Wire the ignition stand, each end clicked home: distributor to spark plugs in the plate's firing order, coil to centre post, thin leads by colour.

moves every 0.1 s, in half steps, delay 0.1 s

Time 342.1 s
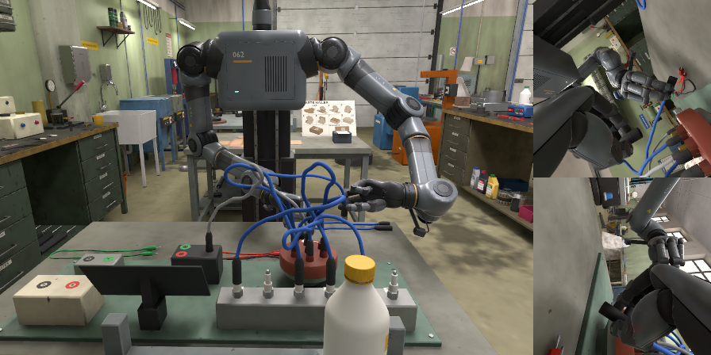C516 R524599466513561422594468490010t516534623i525561625m506560624r487542556e441558572 L549576454415506448552510415006t516464623i525440625m506442625r486457556e606530532

hold
hold
hold
R500500498
Re492502491
R498498498500502498500e485502487
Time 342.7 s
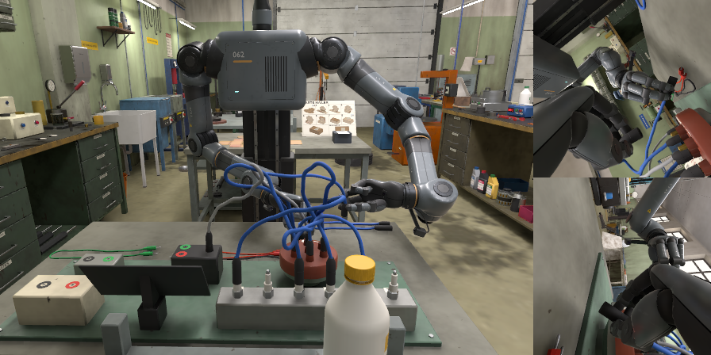C516 R524599466513561422594467490010t516534623i525561625m506560624r487542556e441558572 L549576454415506448552510415006t516464623i525440625m506442625r486457556e606530532

Re483502487
Re487502486
R500500500e487500486
R500498498e489500486
R500500498e489500488
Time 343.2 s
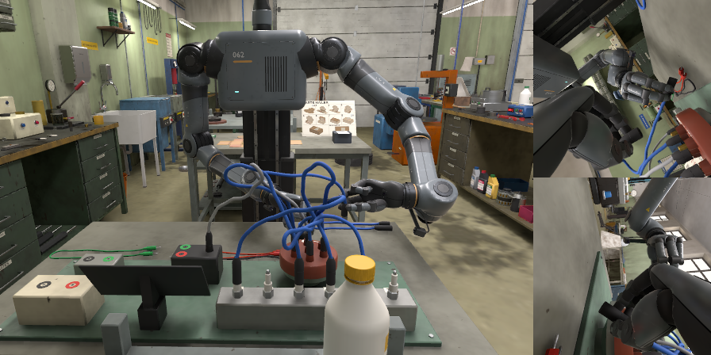C516 R524599466513561422594467489010t516534623i525561625m506560624r487542556e437558569 L549576454415506448553510415006t516464623i525440625m506442625r486457556e606530532

Re489500488
R500498500498500500500t506532485i498480492m500485493r500501500e487500488
R500498500e487500488
R494494499496500501500e476498485
R480480502489502506500e458496484
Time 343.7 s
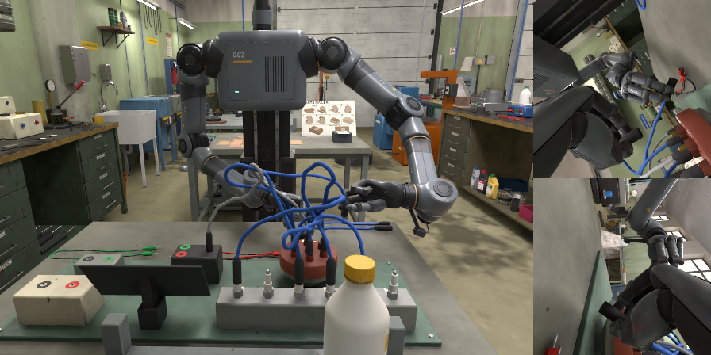C516 R524599466512561421594468490010t517534623i525561625m506560624r486543556e434558565 L549576454415506448552510415006t516464623i525440625m506442625r486457556e606530532

R464470505482504512500e453492498
R454460505477506517500e458490513
R451456502473506520500
R450460496472506520500
R450464488470506521500
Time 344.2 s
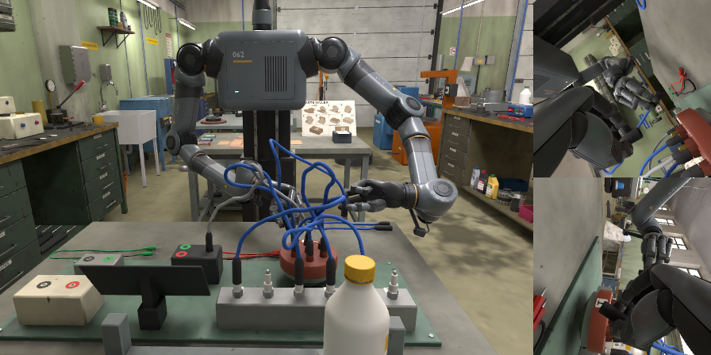C516 R513590467501545411597479491010t517534623i525561625m506560624r486543556e423556566 L549576454415506448552510415006t516464623i525440625m506442625r486457556e606530532

R451468480472506520500
R452470473472508520500
R454472465472508520500
R458474454473506518500
R463480438479506515500
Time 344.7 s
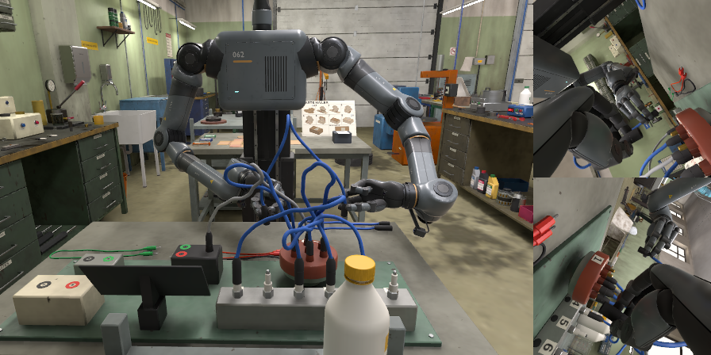C516 R499581459489519402599495488010t517534623i525561625m506560624r486543556e414553563 L549576454415506448552510415006t516464623i525440625m506442625r486457556e606530532

R472486426484504512500
R483492420491502508500
R493494416495502503500 L495502495500498500500
R499496416 L485504485502496500500
R505496417 L472506475502494500500
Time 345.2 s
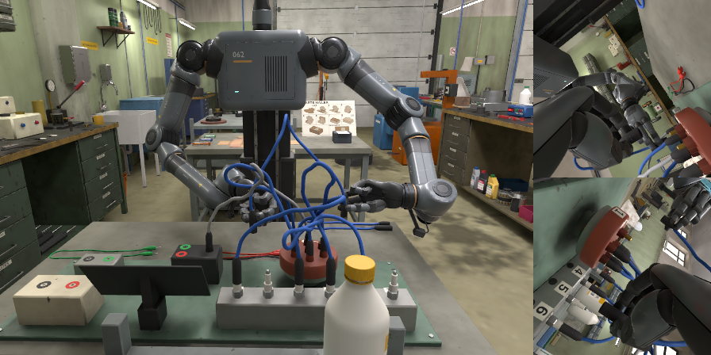C516 R494578438485506401599501485010t517534623i525561625m506560624r486543556e412551547 L549577453415506447553510416006t516464623i525440625m506442625r486457556e606530532

R510494418 L462506467500490500500
R512492420 L458508464500486500500
R516488421 L456510464500488500500
R521486422 L459512468t505472488i499517494m500514493r500500501
R526486421 L468512474500496500500t504473489i499516494m500513494
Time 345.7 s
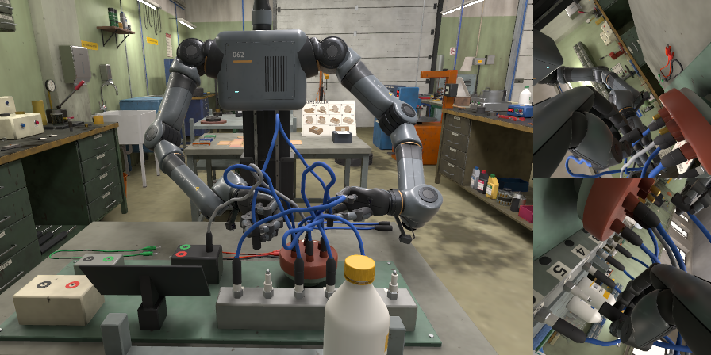C516 R497576416485506401599502485010t517534623i525561625m506560624r486543556e418547527 L538579444420506440561510421006t516464623i525440625m506442625r486457556e601534529

R526492427t504534484m500483492 L478510482t504475490m500512494
R519494443
R513496465
R507496484
hold
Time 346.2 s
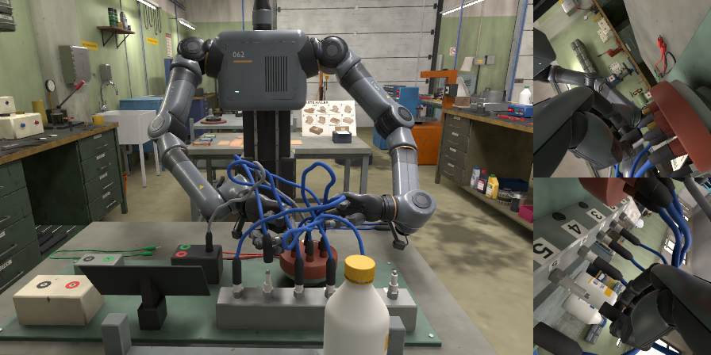C516 R502574401485506401599502485010t517534623i525561625m506559624r486543556e427539511 L534581441421506439562510422006t516464623i525440625m506442625r486457557e597536525

hold
hold
hold
hold
R500502500
hold
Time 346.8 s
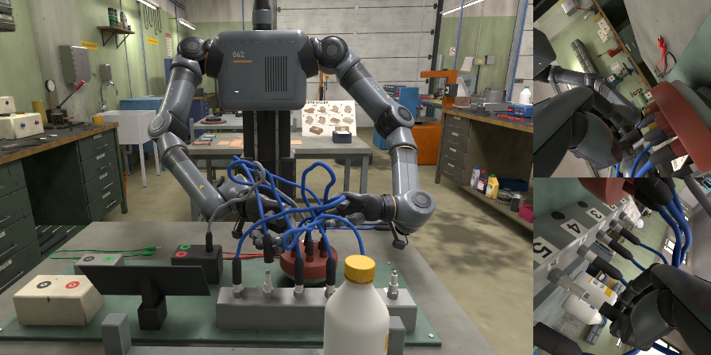C516 R502574401485507401599502485010t517534623i525561625m506559624r486543556e428538511 L534581441421506439562510422006t516464623i525440625m506442625r486457557e597536526

R502500500
hold
hold
hold
L498508500502500502500
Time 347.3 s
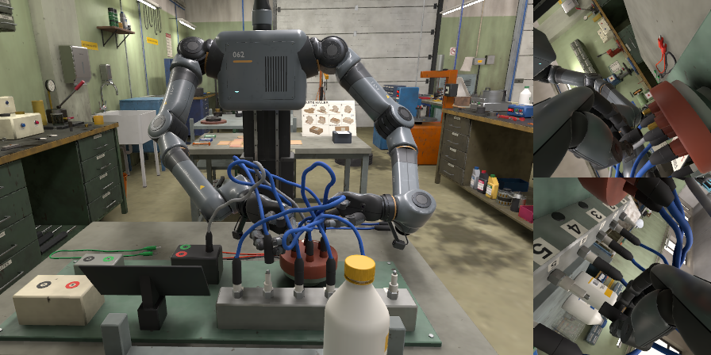C516 R503575401485507401599502485010t517534623i525561625m506559624r486543556e428538511 L534581441421506439562510422006t516464623i525440625m506442625r486457557e597536526

L498514498
L498514498502500502500
L498512498
L500512500
L500512502
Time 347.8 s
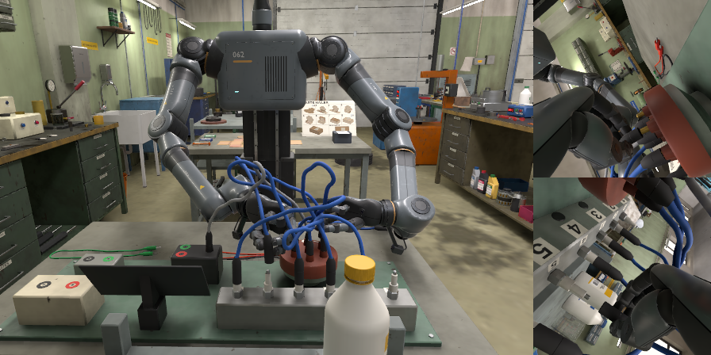C516 R503575401485507401599502485010t517534623i525561625m506559624r486543556e428538511 L534584441421507439562512422006t516464623i525440625m506442625r486457557e595538524

hold
hold
L500502500t505471488i499517494m500514493
Lt505468485i498519493m500516492
Lt506465483i498521492m500517491
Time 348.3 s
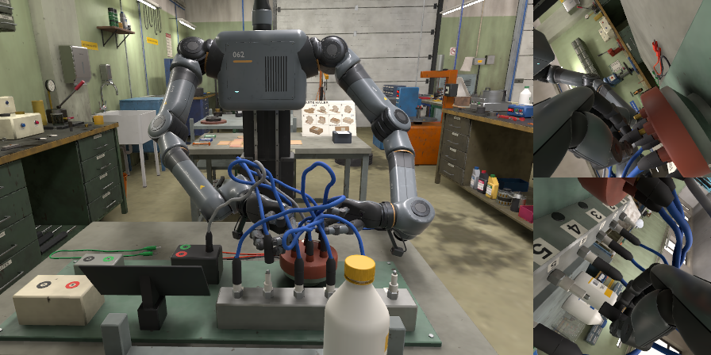C516 R503575401485507401599502485010t517534623i525561625m506559624r486543556e428538511 L534585441421506439562512422006t515463623i525440625m506442625r486457557e594538524

L500502500i498521491m500518490
L500512500502500498500
L502522502
L502526502504500497500
L502530502
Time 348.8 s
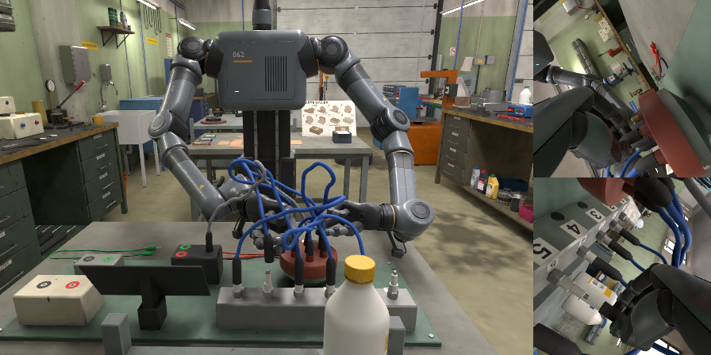C516 R503574401485506401599502485010t517534623i525561625m506559624r486543556e428538511 L534587441421507439561512422006t514463623i525440625m506442625r486457557e593538523

R500502498502500500500 L504526501
hold
hold
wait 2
L502516500
L502510500502500498500
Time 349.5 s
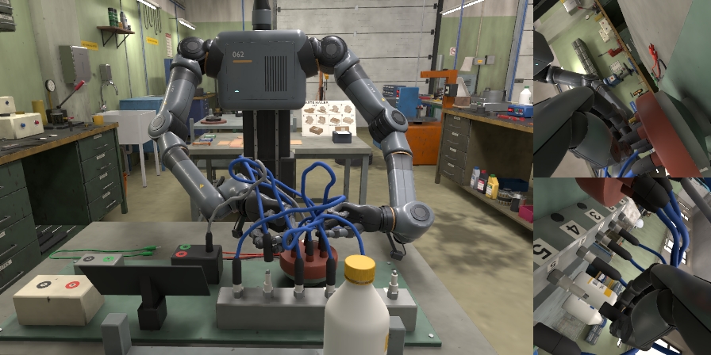C516 R502574402485507401599502485010t517534623i525561625m506559624r486543556e428538511 L534588441421507439561512422006t513463623i525441625m506442625r486457557e592539522

L502504498
R501502496 L500498498500500500500
L500496498
L500494498498500500500
Lt507468485i498519492m500517491
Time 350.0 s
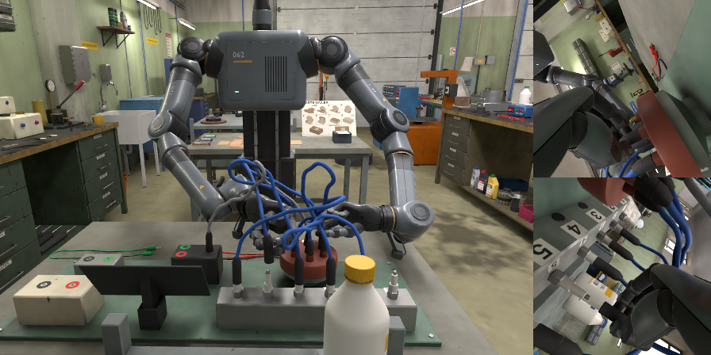C516 R503575401485507401599502485010t517534623i525561625m506559624r486543556e428539511 L534587441421507439561512422005t514463623i525440625m506442625r486457557e593539523

Lt507465482i498521491m500518490
hold
hold
hold
L498496498
L500500498t506469485i498519492m500516491
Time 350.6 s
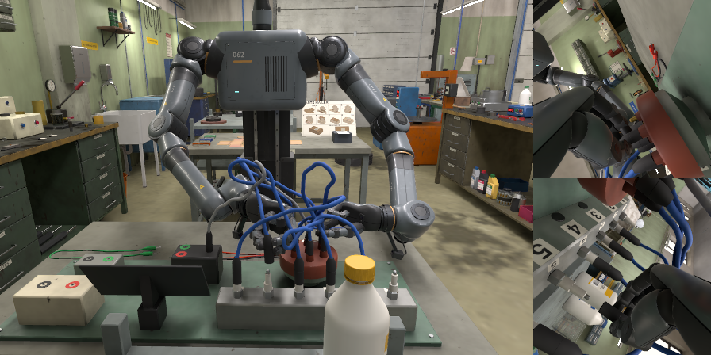C516 R503575401485507401599502485010t517534623i525561625m506559624r486543556e428538511 L534587441421507439561512422005t515463623i525440625m506442625r486457557e593538523

L500504500500500500500t504484493i499509496m500507495r500502504
Lt502503499i500498499m500496499r500503507
L498502500t502509500i501494499m500492499r500501506
L503496505t502510501i501494500m500492500r500500506
L513492514t501510501i501495500r500500504
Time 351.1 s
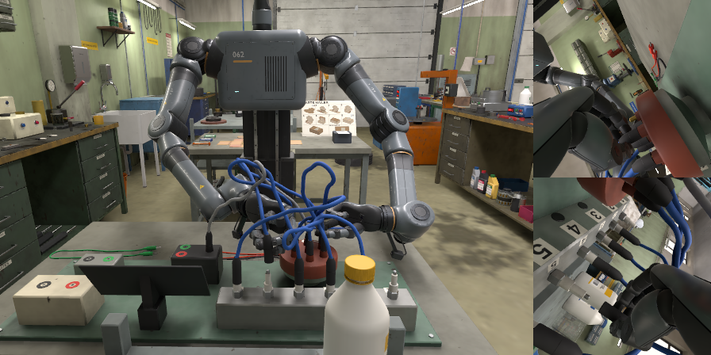C516 R502575401485507401599502485010t517534623i525561625m506559624r486543556e428538511 L534587441421507439561512422011t516466623i525437625m506439624r487460562e592539523

L527484523t500504501i500498500m500498501
L544472534t499500500
L551462540t500498500i500501500m500501500
L554460542
L541468532
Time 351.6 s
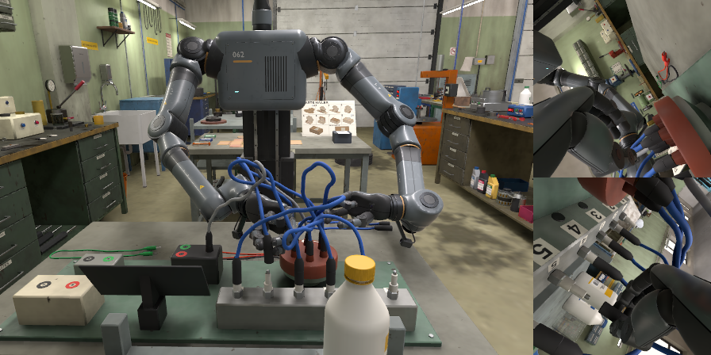C516 R503575401485507401599502485010t517534623i525561625m506559624r486543556e428538511 L542581448421507439561512422023t517473624i525433625m506433625r487460566e602535531

L520484516
hold
hold
hold
hold
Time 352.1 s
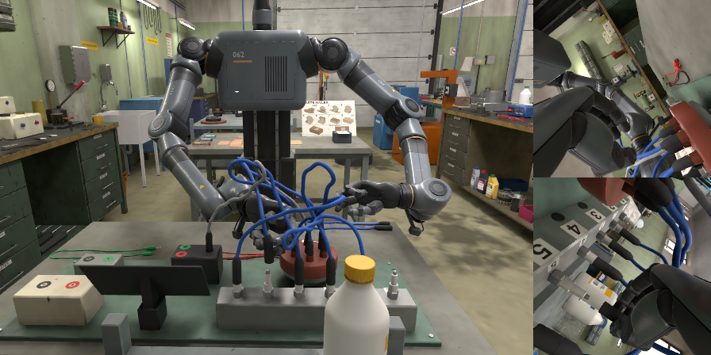C516 R503575401485507401599502485010t517534623i525561625m506559624r486543556e428538511 L548577452421507439561512422022t517472624i525434625m506434624r487460566e606531536

hold
hold
hold
R498504500502502502500
R498510502506506501500
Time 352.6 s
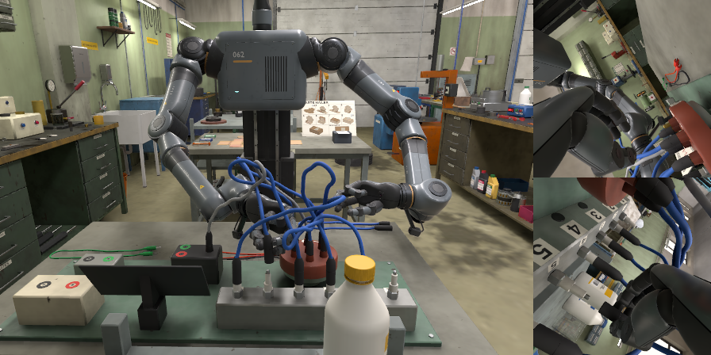C516 R502575401485507401599502485010t517534623i525561625m506559624r486543556e428538511 L548577452421507439561512422022t517472624i525434625m506434624r487460566e606531535

R501514504508508500500
R501514506507508503500
R499514504507510503500
R496514503507508503500e530524526
R498512502504504501500e519514514
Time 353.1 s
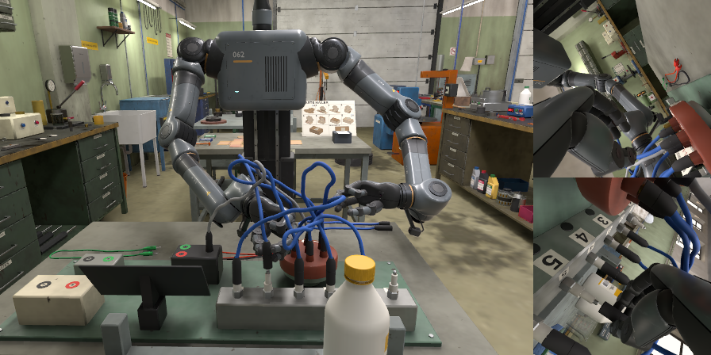C516 R502578402477513403597504478010t517534623i525561625m506559624r486543556e433543516 L548577452421507439561512422022t517472624i525434625m506434624r487460566e606531535

R498512502
R500516500
R500520498
R500512498
hold
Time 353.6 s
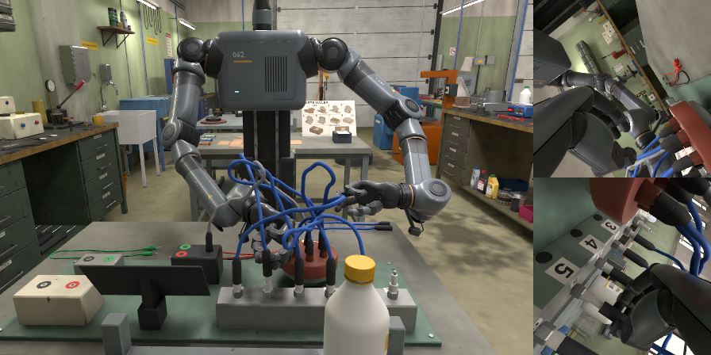C516 R502583402476514404597505477010t517534623i525561625m506559624r486543556e435544516 L548577452421507439561512422022t517472624i525434625m506434624r487460566e606531535

hold
hold
hold
R498500500
hold
hold
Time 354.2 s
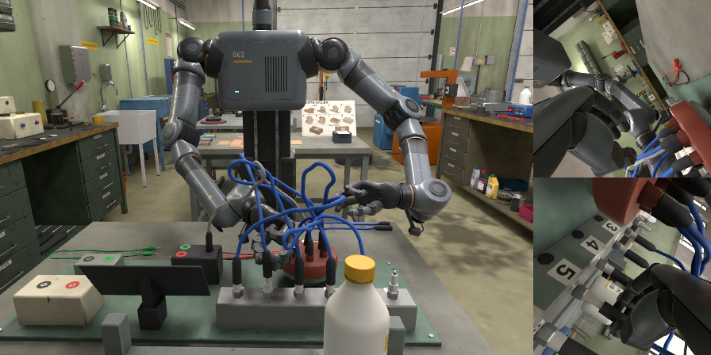C516 R502583402476514404597505477010t517534623i525561625m506559624r486543556e435544516 L548577452421507439561512422022t517472624i525434625m506434624r487460566e606531535

R498510500502500502500
R498522500
R496530501504500501500
R494536501
R494536501504500501500
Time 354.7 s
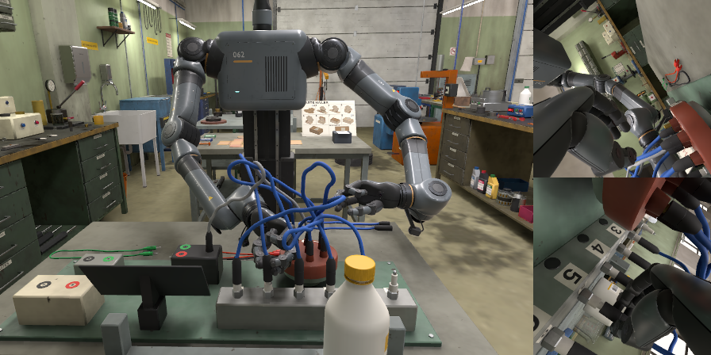C516 R502585402476514404597506477010t516534623i525561625m506560624r486543556e436543515 L548577452421507439561512422022t517472624i525434625m506434624r487460566e606531536

R492542502
R492540502507500503500
hold
R492532500
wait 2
R492522500506500501500
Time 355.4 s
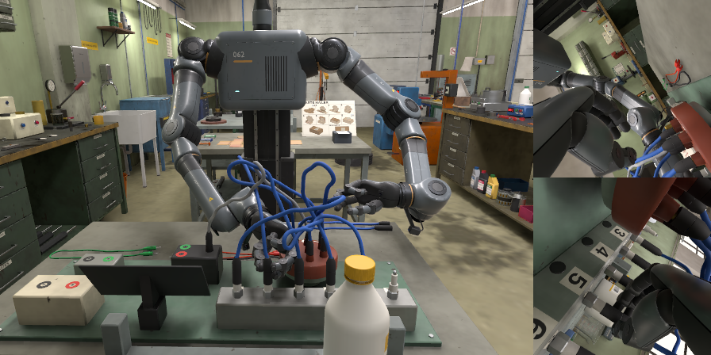C516 R502587402476514404597505477010t514534623i525561625m506560624r486543556e437541513 L548577453421507439561512422022t517472624i525434625m506434624r487460566e606531535

R494514499504500501500
R494506499502500502500
R496498501500502502500
R496496499500502500500
R498494498
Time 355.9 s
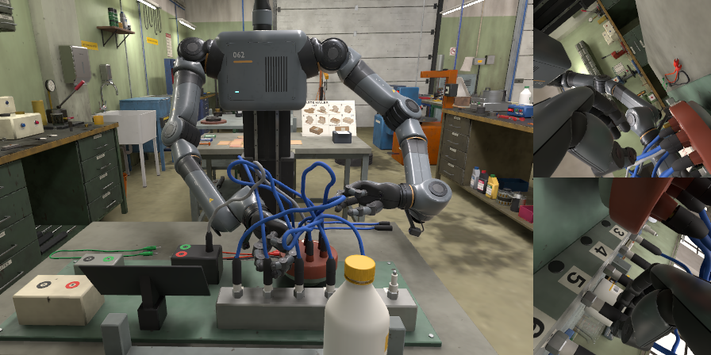C516 R502586402476514404597505476010t516534623i525561625m506560624r486543556e436543514 L548577452421507439561512422022t517472624i525434625m506434624r487460566e606532536

R498494500
hold
hold
R496502501t503526489i499484494m500487494
R496508499500500500500t501509497i500495498m500495498
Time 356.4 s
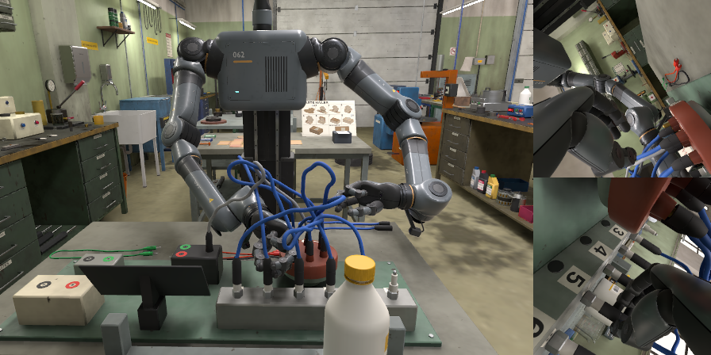C516 R502586402476514404597505476010t516534623i525561625m506560624r486543556e436543515 L548577452421507439561512422022t517472624i525434625m506434624r487460566e606531536

R496504499t500499500i500501500m500501500
R496500503i500501500m500501500
R500496510t500498500i500501500m500501500
R501494522t500498500i500501500m500501500
R492490540500498500500t500495500i500504499m500504499r500499502
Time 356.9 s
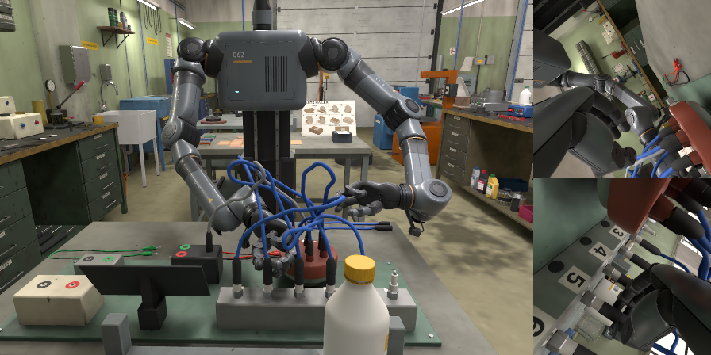C516 R502586403476514404597505476015t516532623i525565626m506563625r486543556e436543515 L548577452421507439561512422022t517472624i525434625m506434624r487460566e606531535

R481490555498496500500m500504499r500499505
R471490567498494500500i500502499m500502499r500497507
R468492574r500498507
R469492578500496500500i500499500m500499500r500499505
R476494581r500500503e469522586
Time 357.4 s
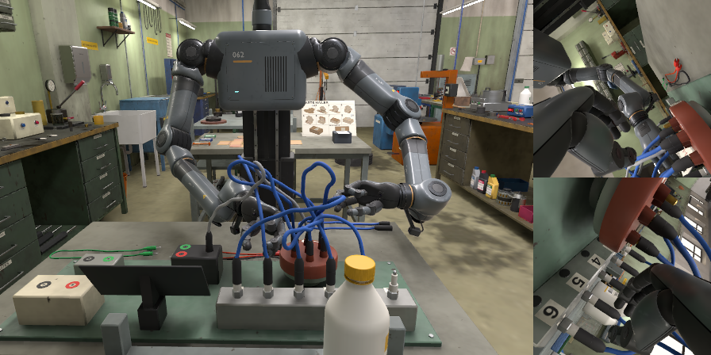C516 R496584420479514403598505480023t516527623i525567624m506566624r487540564e426551531 L548577452421507439561512422022t517472624i525434625m506434624r487460566e606531535

R483494583498498500500r500500502
R487494584498498500500
R491496584500498500500
R492496581500498502500
R495496566
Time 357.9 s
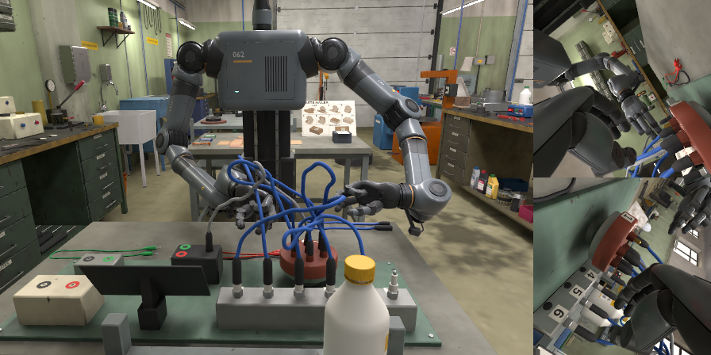C516 R492582442482514403598505483022t516527623i525567625m506566624r487540567e418554553 L548577452421507439561512422022t517472624i525434625m506434624r487460566e606531535

R498498547
R499500525
R499500506
hold
hold
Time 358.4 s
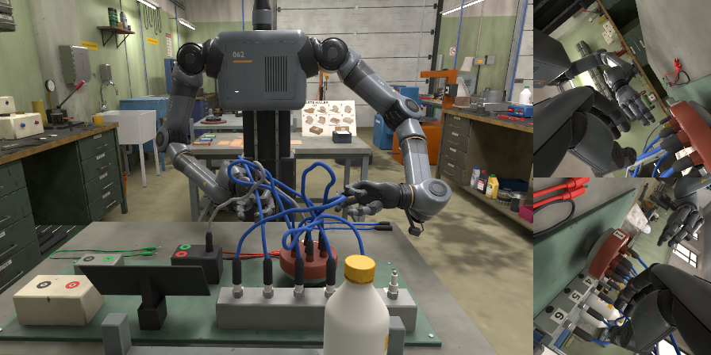C516 R492581451482514403598506483022t516527623i525567625m506566624r487540567e416554562 L548577452421507439561512422022t517472624i525434625m506434624r487460566e606531535

R500498500506500491500
R500496502513502483500
R499496504517504476500
R501496504521504473500e524508526
R500494502523504473500
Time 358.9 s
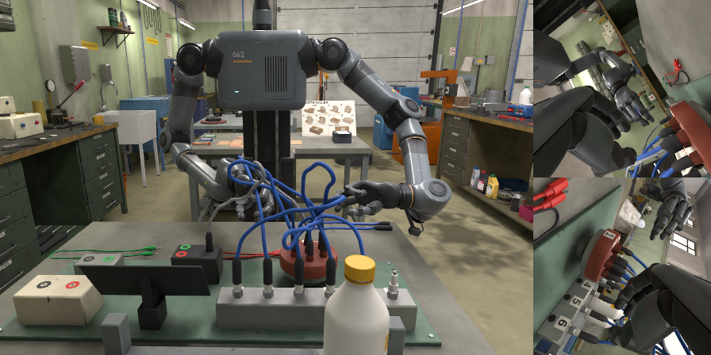C516 R492581452483526405598494481022t516527623i525567625m506566624r487540567e418555565 L548577452421507439561512422022t517472624i525434625m506434624r487460566e606531535

R500492502523506471500
R501496504523506471500
R500496502523504473500
R500494502521504473500
R500494502523506471500
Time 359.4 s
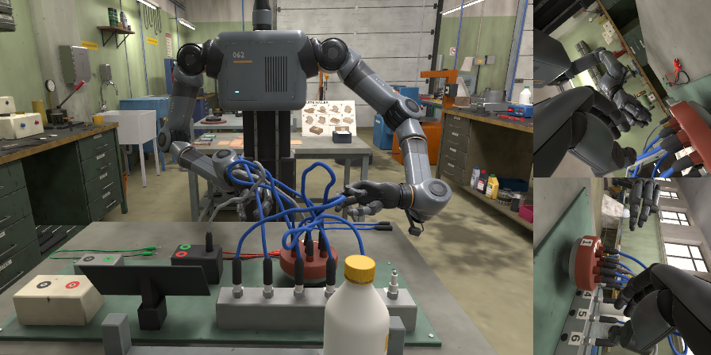C516 R492580452490549414593474474022t516527623i525567625m506566624r487540567e417554565 L548577452421507439561512422022t517472624i525434625m506434624r487460566e606532536

R500494502523506471500
R500494502521504473500
R500496500521504473500
R499494496523506471500
R499496496523506471500
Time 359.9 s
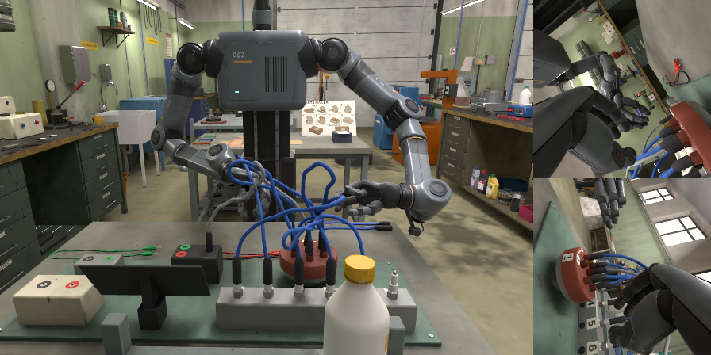C516 R493579453501568426582457462022t516527623i525567625m506566624r487540567e412553562 L548577452421507439561512422022t517472624i525434625m506434624r487460566e606532536

R501496496521504471500
R501496494521504473500
R501498494523506473500
R501500494523506471500
R500498492521504471500
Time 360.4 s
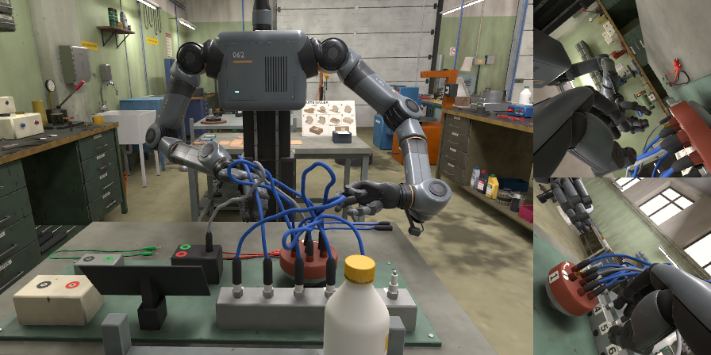C516 R493579452518579442567447448022t516527623i525567625m506566624r487540567e409551558 L548577452421507439561512422022t517472624i525434625m506434624r487460566e606532536

R502500489521504471500
R502500489523506473500
R502502489523506473500
R502502489521504471500
R501502487521504471500
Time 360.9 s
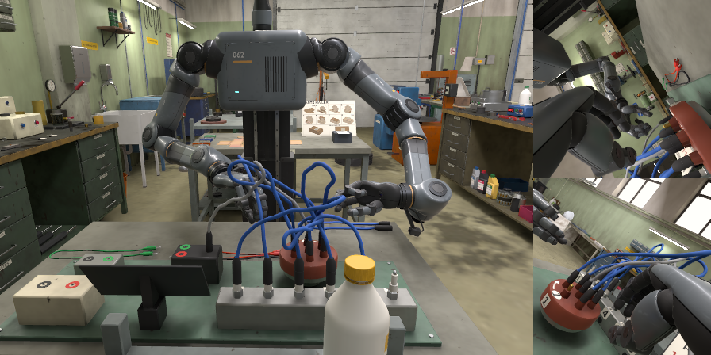C516 R495580450538582458549443434022t516527623i525567625m506566624r487540567e407550554 L548577452421507439561512422022t517472624i525434625m506434624r487460566e606532536

R503502485523504473500
R503502485523506473500
R503504485521506471500
R505504485521504471500
R505506483523504473500
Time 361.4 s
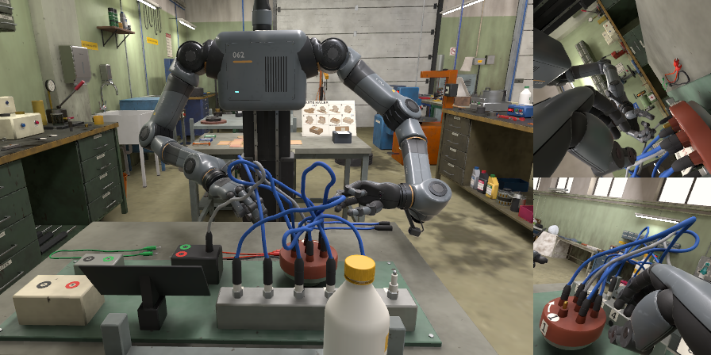C516 R496580446558577472531448421022t516527623i525567625m506566624r487540567e406549550 L548577452421507439561512422022t517472624i525434625m506434624r487460566e606532536

R505506483523506473500
R505506483521506471500
R507504484521504471500
R507506484523504473500
R507508482523506473500
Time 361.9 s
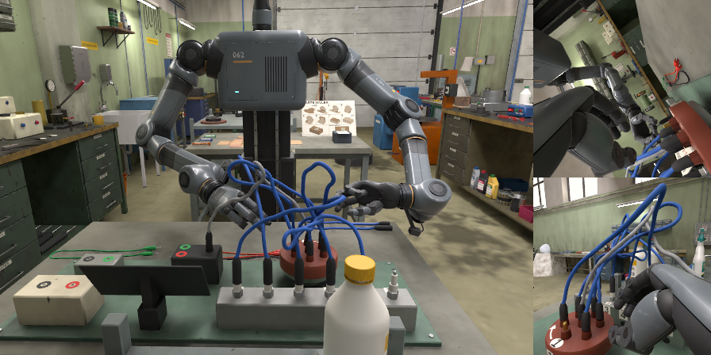C516 R498582442576564485515460410022t516527623i525567625m506566624r487540567e406547543 L548577452421507439561512422022t517472624i525434625m506434624r487460566e606532536

R508508482521506471500
R510508481521504471500
R512508481521504473500
R518510478523504473500
R526512476521504473500
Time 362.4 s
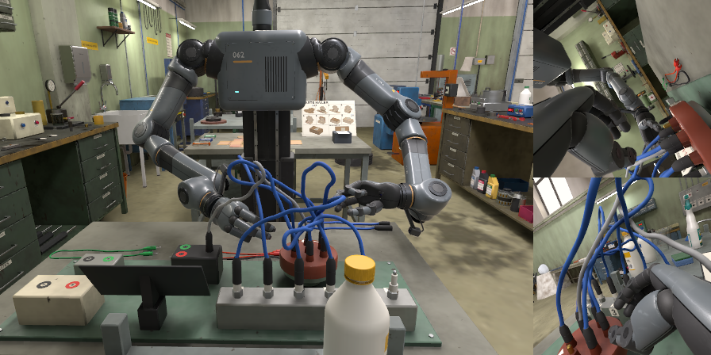C516 R502583438589544492503477403022t516527623i525567625m506566624r487540567e407545535 L548577452421507439561512422022t517472624i525434625m506434624r487460566e606532536

R532510475516504478500
R532510479511502485500
R522506489507500492500
R507502496
hold
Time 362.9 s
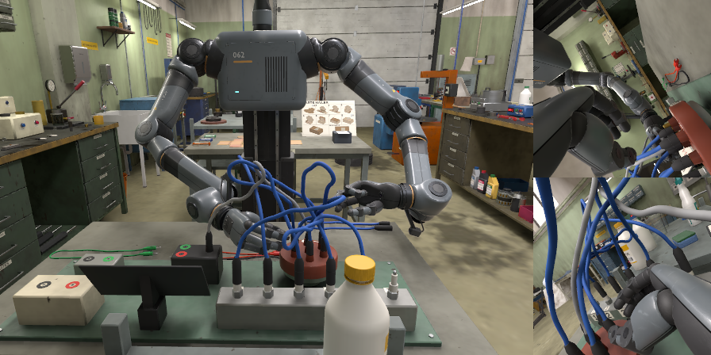C516 R509585433595531496499489401022t516527623i525567625m506566624r487540567e413544526 L548577452421507439561512422022t517472624i525434625m506434624r487460566e606532536

hold
R526502499509500512500
R550504496517498523500e547524509
R538502496512500518500e535514503
Re513504501
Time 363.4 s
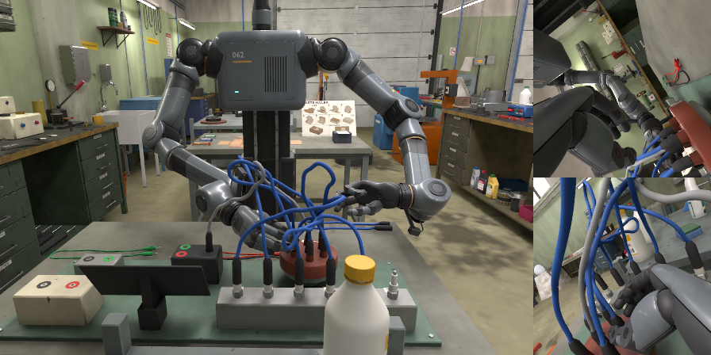C516 R515586432591540499500496400022t516527623i525567625m506566624r487540567e418546527 L548577452421507439561512422022t517472624i525434625m506434624r487460566e606532535

L498500500
hold
hold
hold
hold
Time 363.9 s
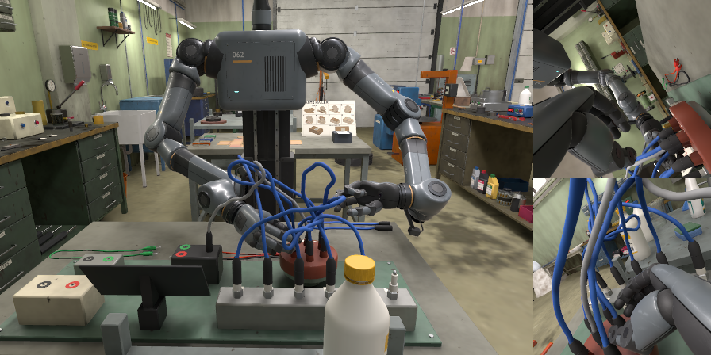C516 R515586432591542498500496400022t516527623i525567625m506566624r487540567e419547527 L547577452421507439561512422022t517472624i525434625m506434624r487460566e606531535

R502500502
hold
hold
hold
hold
Rt501504500i500495500m500496500
